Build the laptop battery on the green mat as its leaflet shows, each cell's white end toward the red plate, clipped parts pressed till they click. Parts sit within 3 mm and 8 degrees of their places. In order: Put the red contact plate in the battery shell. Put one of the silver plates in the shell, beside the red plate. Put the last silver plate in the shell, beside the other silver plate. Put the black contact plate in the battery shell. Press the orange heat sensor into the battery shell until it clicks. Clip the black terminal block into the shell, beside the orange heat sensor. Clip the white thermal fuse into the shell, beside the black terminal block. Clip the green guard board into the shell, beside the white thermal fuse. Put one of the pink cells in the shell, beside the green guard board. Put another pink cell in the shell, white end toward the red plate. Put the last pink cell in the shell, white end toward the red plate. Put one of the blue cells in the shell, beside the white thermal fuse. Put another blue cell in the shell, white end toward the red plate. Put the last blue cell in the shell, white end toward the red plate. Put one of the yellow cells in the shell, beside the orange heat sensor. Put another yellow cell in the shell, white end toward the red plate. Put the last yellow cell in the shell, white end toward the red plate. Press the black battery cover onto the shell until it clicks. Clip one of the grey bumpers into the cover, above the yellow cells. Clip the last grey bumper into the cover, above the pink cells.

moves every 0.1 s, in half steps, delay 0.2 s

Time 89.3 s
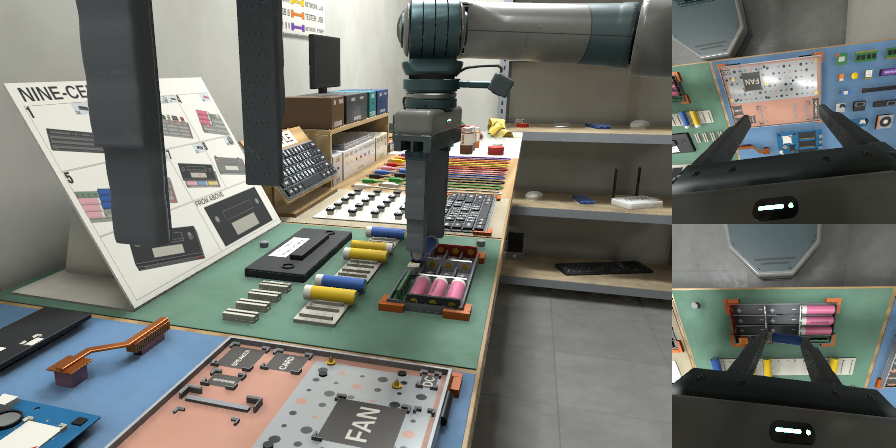C515 R533557432500600500458500409065e551484515 L485519328500600500471500404128e556440281

R504506500
hold
hold
hold
R500504502
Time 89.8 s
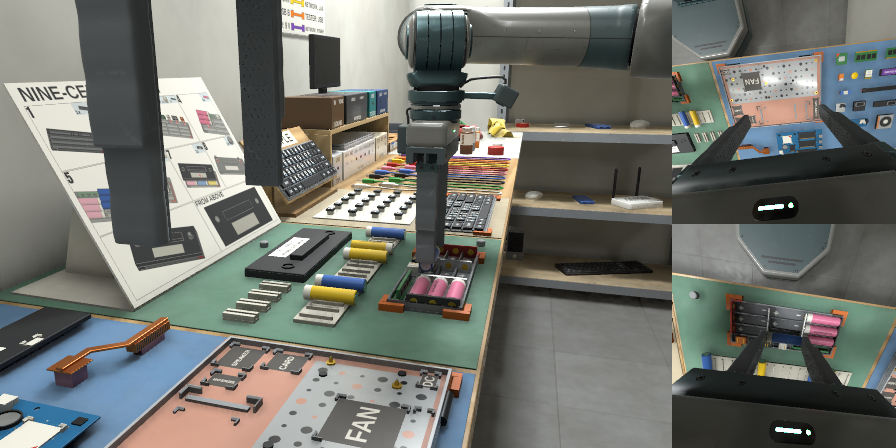C515 R534560432500600500467500406065e551486515 L485519328500600500471500404128e556440282

R500510502
R502514502
R502514500
R502512500
R502508500
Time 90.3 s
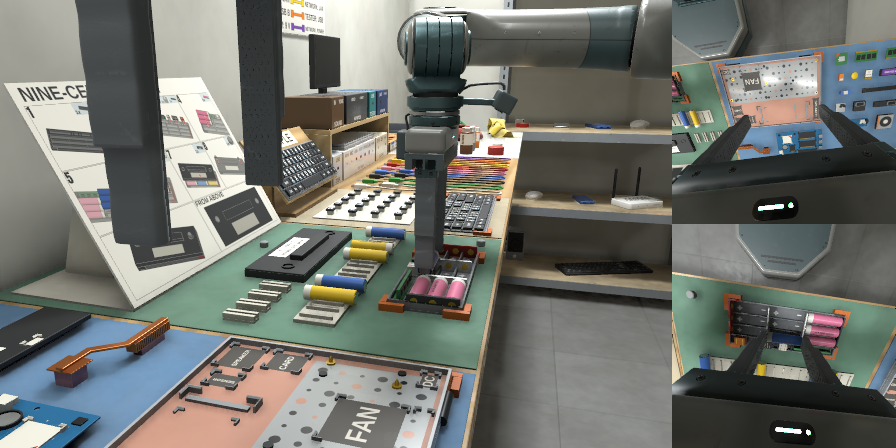C515 R534563432500600500467500406065e551488515 L485519328500600500471500404128e556440282

R502504500
hold
hold
R504500502500500500514
R504500502500500500507
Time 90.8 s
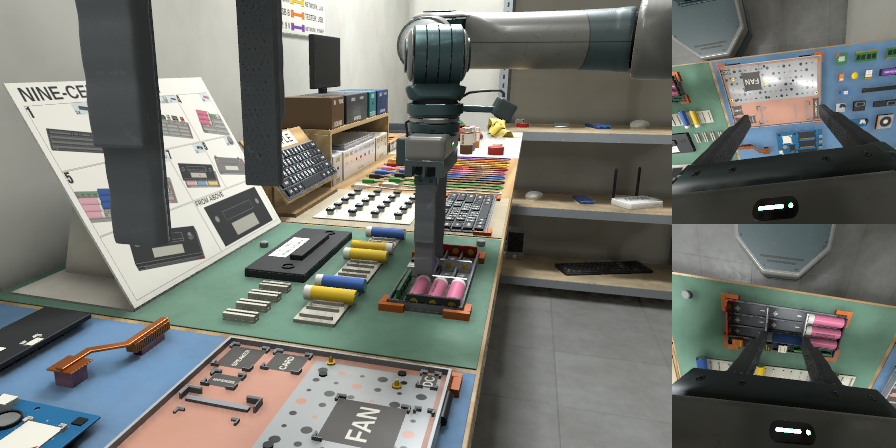C515 R534564432500600500467500406065e551489515 L485519328500600500471500404128e556440282

hold
R502498500
R502496500
R502486500
R500474500500504500500
R494460497500524500500
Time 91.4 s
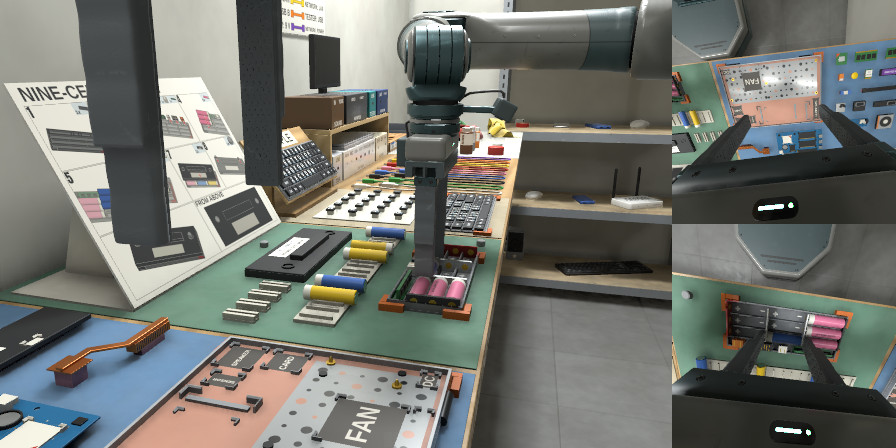C515 R534564432500600500467500406072e551489515 L485519328500600500471500404128e556440282

R480454494500550500508
R455460484500580500500
R428474475500602500500
R409488465500612500500e477486440
R403494465500616500500e478494438
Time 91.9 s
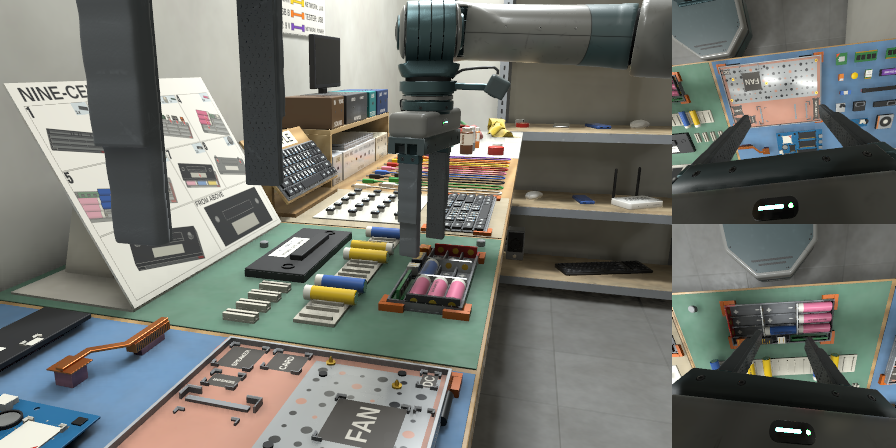C515 R528556430500600500436500423080e549483511 L485519328500600500471500404128e556440282

R409500465500616502500e480496438
R420504473500614502500e481506442
R442512479500600504500e486508455
R461518486500580502500
R480522494500550502500
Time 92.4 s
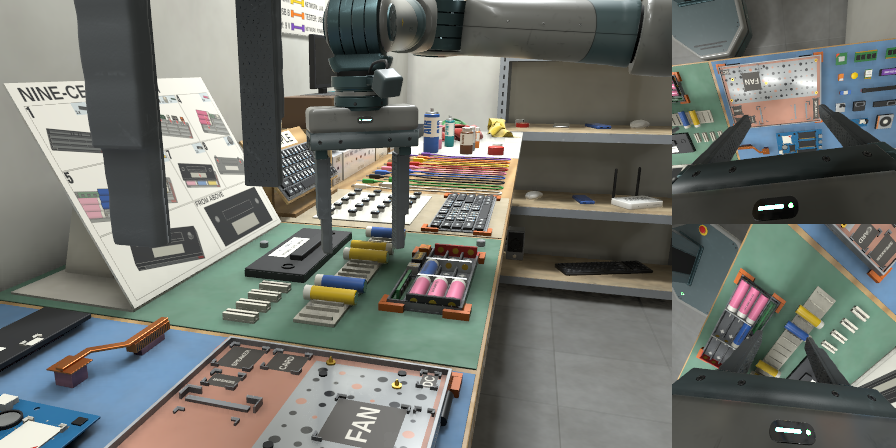C515 R508556422502600500400501504080e545483498 L485519328500600500471500404128e556439282

R492518499
R500512502
hold
hold
hold
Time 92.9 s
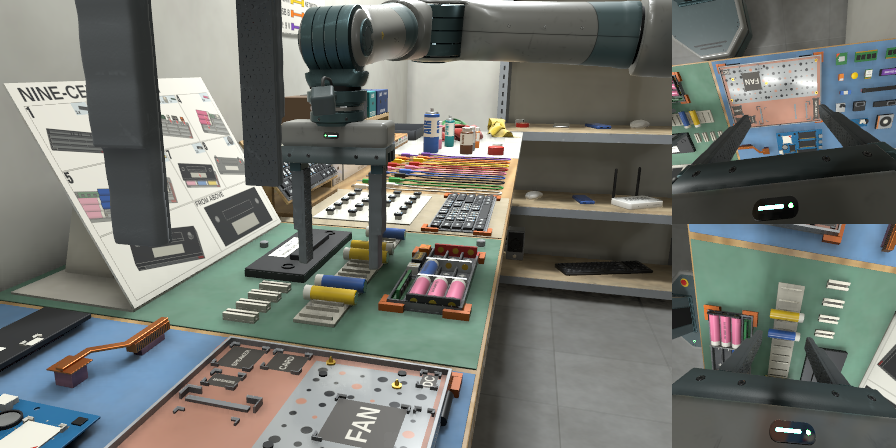C515 R504560421501600500406501533080e544485496 L485519328500600500471500404128e556439281

R502510500500500502500
R502520498
R504524500502500502500
R502518500
R502510500
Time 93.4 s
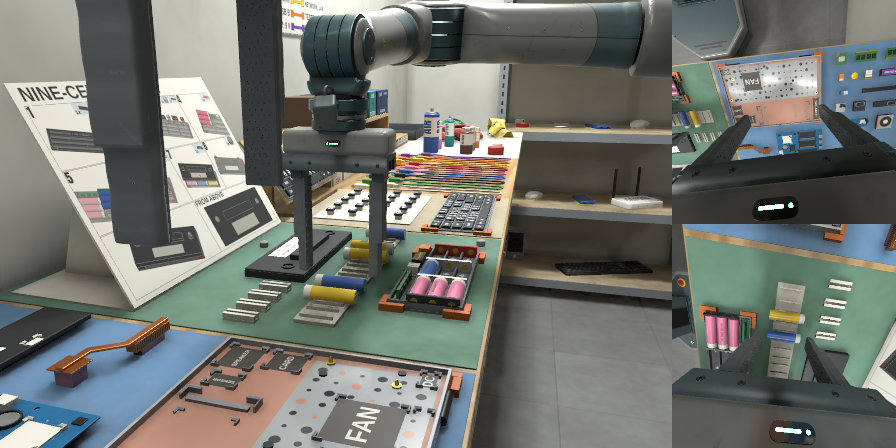C515 R504563421500600500405500533080e544486496 L485519328500600500471500404128e556439281

R502504500
hold
R502500502498500500477
R502498502
hold
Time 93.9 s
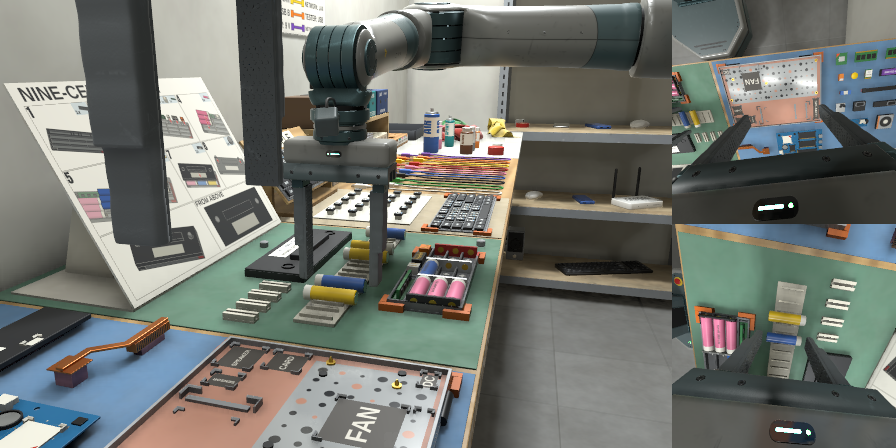C515 R504565421500600501405499533078e544487496 L485519328500600500471500404128e556439281

hold
R504496500
R504486500
R504474500500504500500
R512458503500524500500
R525450508500550500500
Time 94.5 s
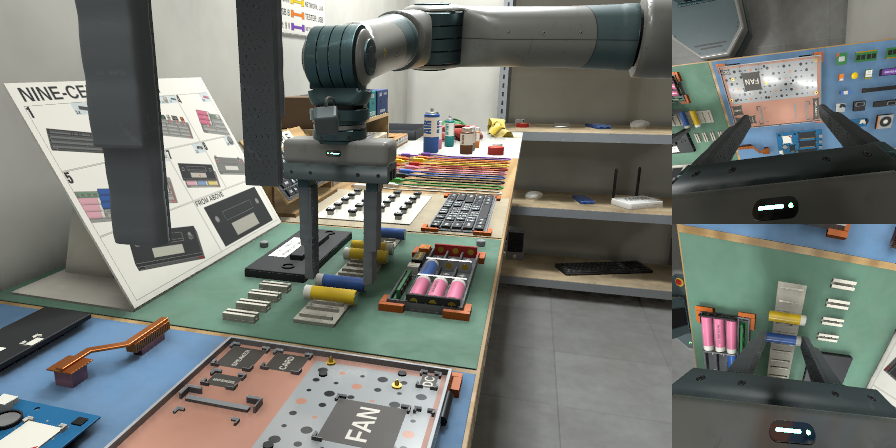C515 R504564421500600500405500533065e544486496 L485519328500600500471500404128e556439281

R555456515502574500500
R580472522500590500500
R596486527500600500500
R604494530500602498500
R604498528500604498500
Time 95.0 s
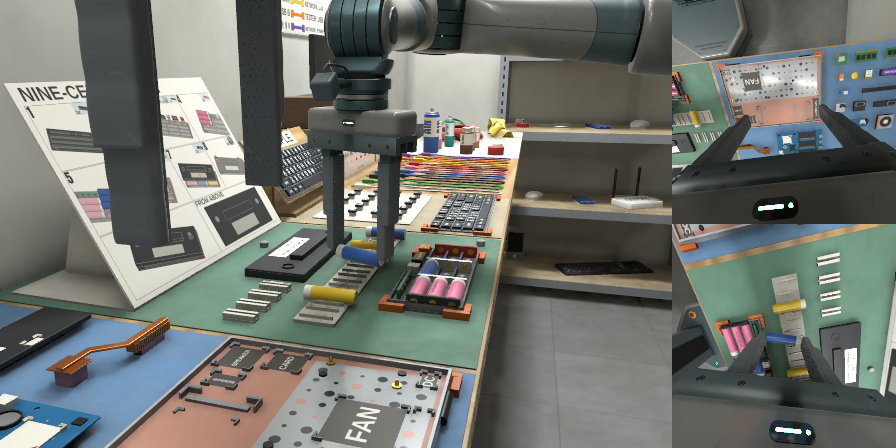C515 R512556423499600501427499568065e546481501 L485519328500600500471500404128e556439281

R596502525500606498500e517482538
R584506522500602498500e514482527
R567514518500592498500e508494517
R545518512500572498500
R526522506500544498500
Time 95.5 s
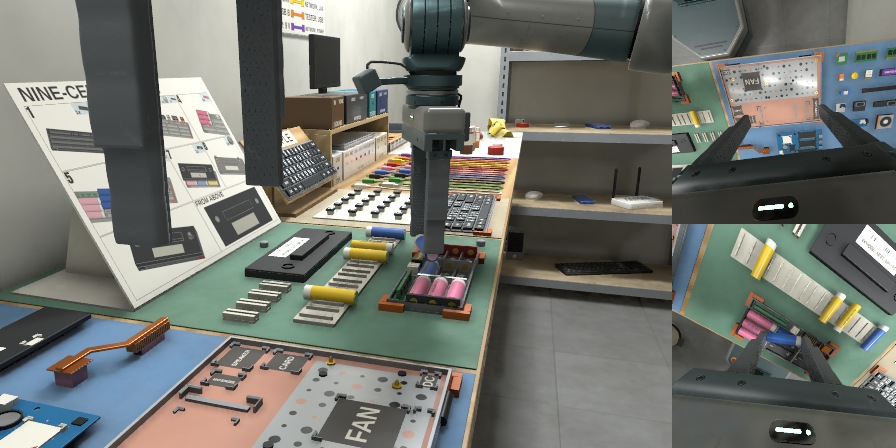C515 R535556429499600501507499600065e550476512 L485519328500600500471500404128e556440281

R510518503
R504512500
hold
hold
hold
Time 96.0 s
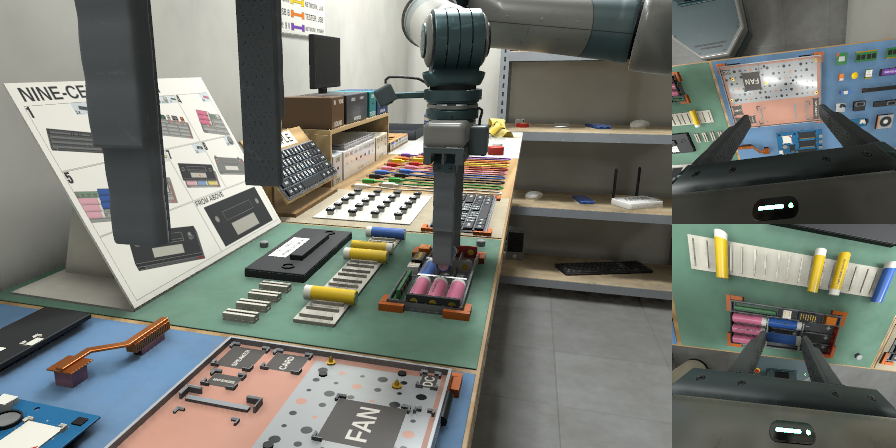C515 R539560430501600501533499594065e550478513 L485519328500600500471500404128e556440282

R502504502498500502500
R502510504
R502514504
R502514502
R502512500
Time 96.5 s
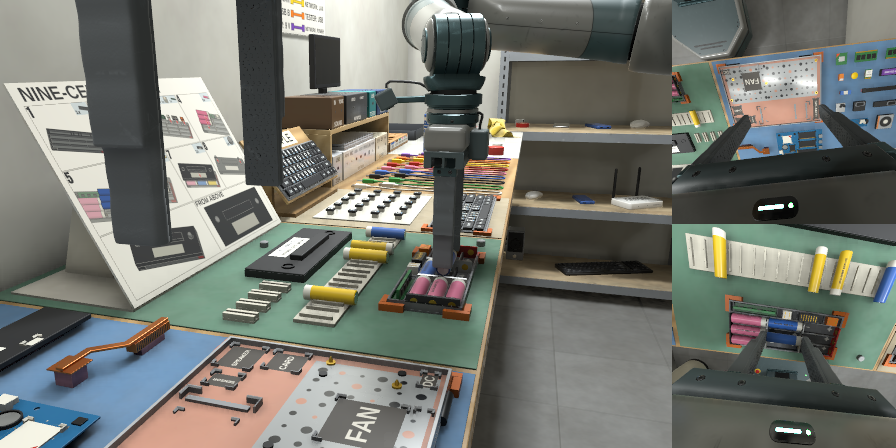C515 R539562430500600500533500594065e551479513 L485519328500600500471500404128e556440281

R502508500
R502504500
hold
R502500500
R502500500500498500514
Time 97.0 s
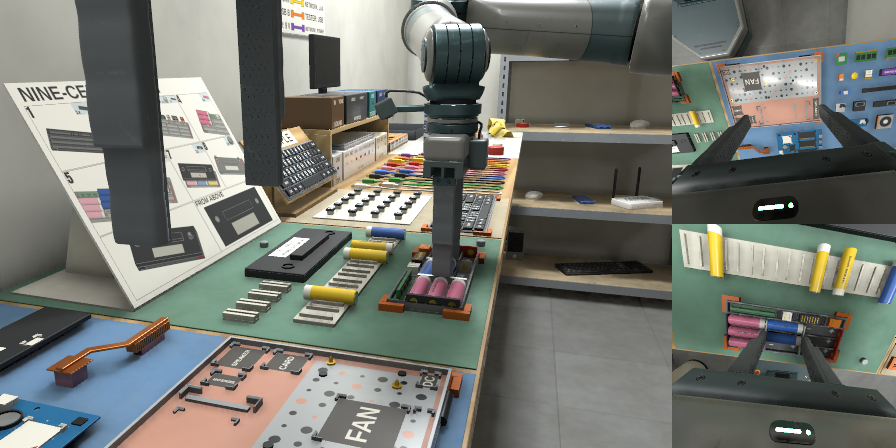C515 R539564430500600500533500594065e550481513 L485519328500600500471500404128e556440281

R502498502500498500507
R502498502
hold
R502496500
R502486500
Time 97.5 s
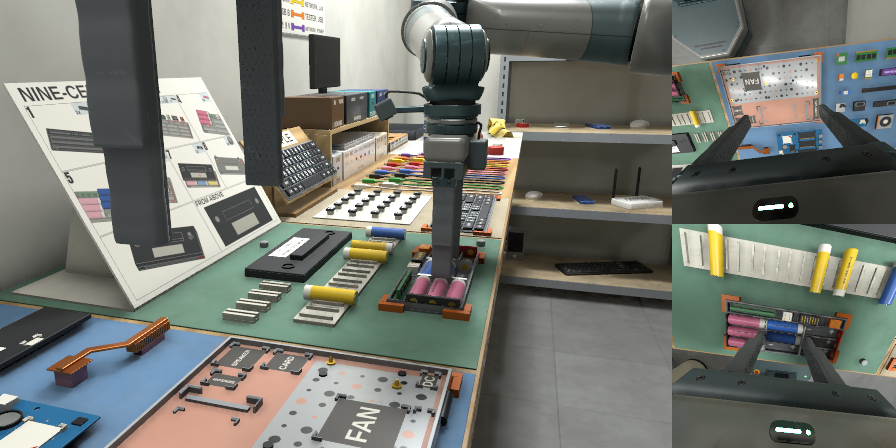C515 R539564430500600500532500595072e550481513 L485519328500600500471500404128e556440281

R502474502500498502500
R499460514500482502500
R495452530500460500508
R484460563500434500500
R473476592500418500500
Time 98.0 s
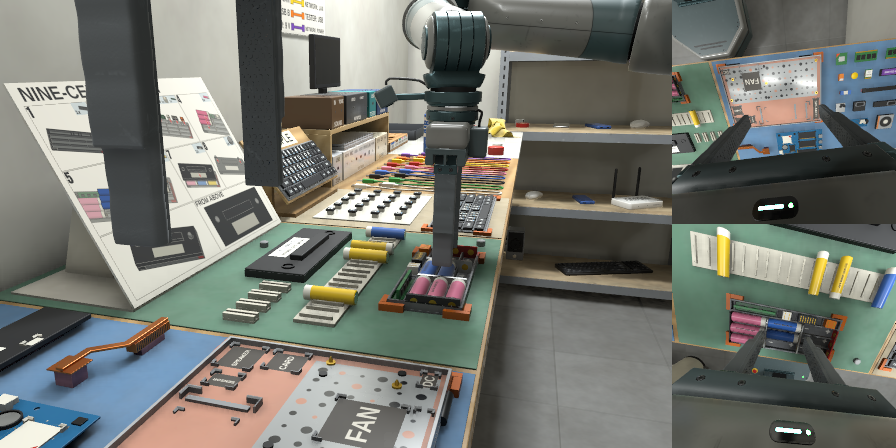C515 R539558432499600500522500598076e552477515 L485519328500600500471500404128e556440281

R467490613500408500500
R464496623500406500500e558510592
R464498625500404500500e560508586
R464498623500404500500
R467500613502404500500
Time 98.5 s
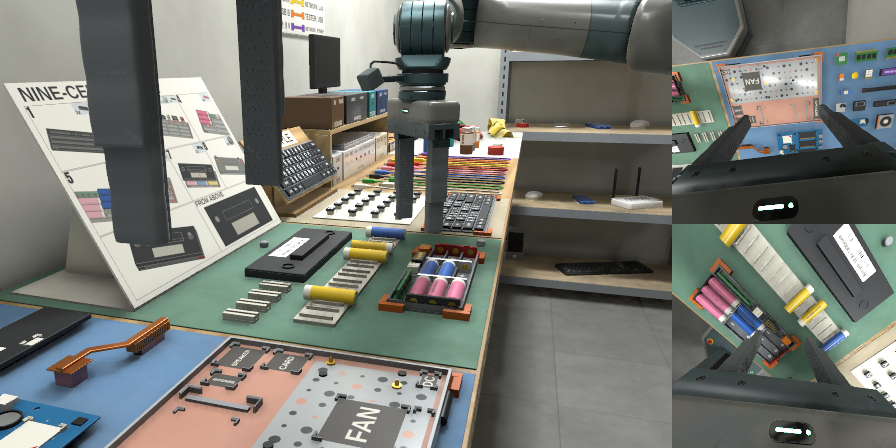C515 R532555454500600499460501592080e561478531 L485519328500600500471500404128e556440281

R471504600502408500500
R479512574502418500500
R487518553500434500500
R493522528500460500500
R499520512
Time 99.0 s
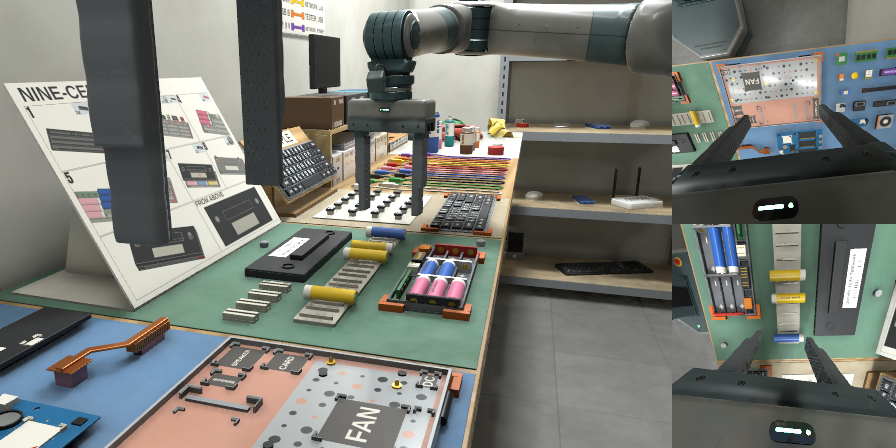C515 R525557477501600499408501540080e573482547 L485519328500600500471500404128e556440281

hold
R502506500
hold
hold
R502498502
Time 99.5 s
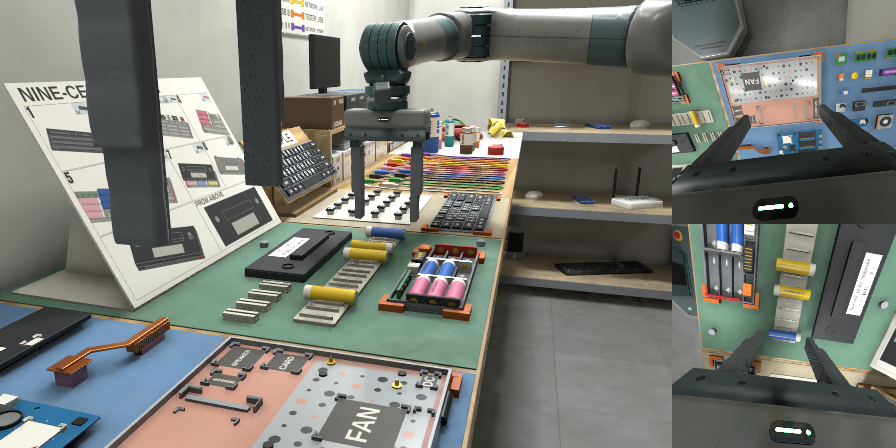C515 R524560479501600499405501533080e574484547 L485519328500600500471500404128e556440281

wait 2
R502508502500500502500
R500518502502500502500
R502522500
R502518500
R502510500
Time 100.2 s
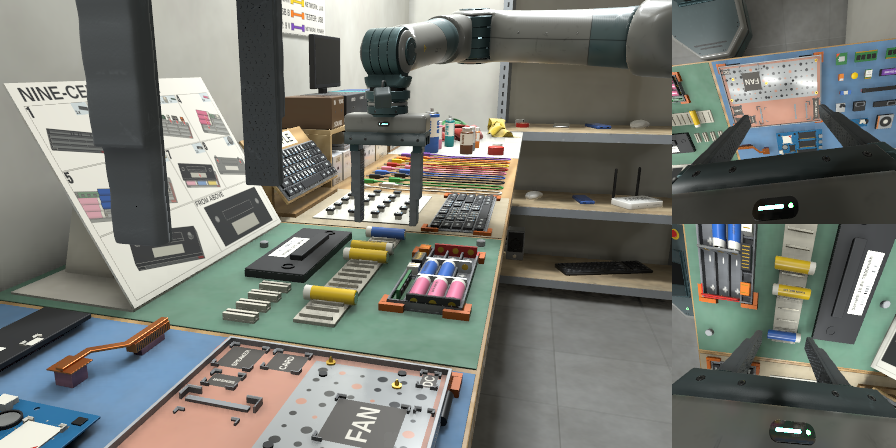C515 R524563479500600500406500533080e573485547 L485519328500600500471500404128e556440281

R502506500
hold
R502500500500500502477
hold
hold
